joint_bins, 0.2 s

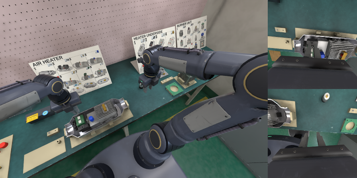R joints 12 -7 10 120 -21 67 -4, 311 -280 192, 0 0 -100, 16 -99 0, 30. L joints 5 24 33 109 -34 65 46, 397 117 151, 0 0 -100, 1 -100 0, 8. Torso joints 517. Base. Head -29 53. Camera 36 -36 672, 52 -29 -80, -49 -87 0

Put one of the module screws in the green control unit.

128 128 128 128 128 128 128 69 128 133 125 132 123 120 131 0 128 128 128 128 128 128
